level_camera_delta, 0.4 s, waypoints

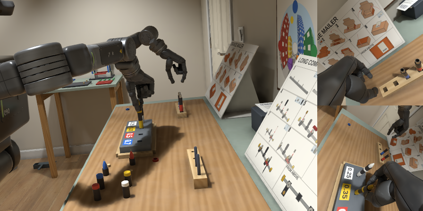R -90 252 1032, 0 100 -1, 36 1 93, 3, tips 14 33 124, 16 58 125, 7 44 67, -10 40 60, -21 40 54. L 58 232 1351, 0 100 0, -100 0 0, 13, tips 15 -27 125, 15 -67 125, 6 -43 74, -10 -40 66, -21 -39 60. Base. Camera 371, -2 24 97, 100 10 0

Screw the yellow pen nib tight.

R499500500500580501497t502512496i502489496m500500496r500501497l500501497 L500500500500500500499t500500500i500500500m500500500r500500500l500500499 B500500500
